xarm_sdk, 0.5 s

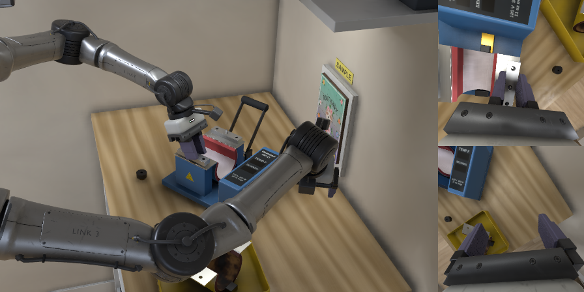R 715 -56 235, 20 44 -88, 91 -41 0, 94. L 540 249 141, 24 -32 -92, -80 -60 0, 21. Camera 275 -979 1003, 21 80 -56, 97 -25 2
right.set_servo_cartesian([714.6, -55.8, 235.2, -179.8, -28.7, 65.7])
right.set_gripper_position(849)
left.set_servo_cartesian([540.1, 248.7, 141.0, 180.0, -23.7, -52.9])
left.set_gripper_position(193)

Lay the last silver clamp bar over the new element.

left.set_servo_cartesian([540.1, 248.8, 134.0, 180.0, -23.7, -52.9])
left.set_gripper_position(365)
